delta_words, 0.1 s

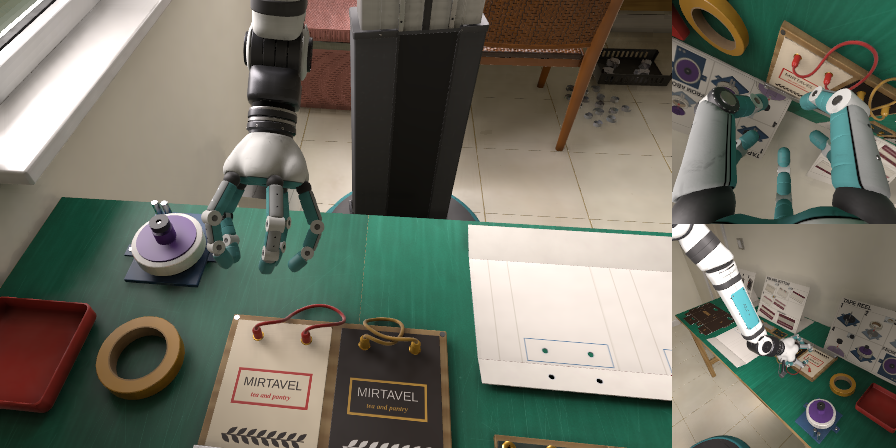R -109 461 349, -12 66 -74, 84 -33 -43, 70, tips 0 -43 146, 41 -13 147, 25 35 146, -25 35 146, -41 -13 147. Base. Camera 615, -3 76 65, 100 3 0

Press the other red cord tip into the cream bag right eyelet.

R right 5 up 13 away 9 tipaway 1 cw 9 tipleft 3t500500500i500500500m500500500r500500500l500500500 B500500500
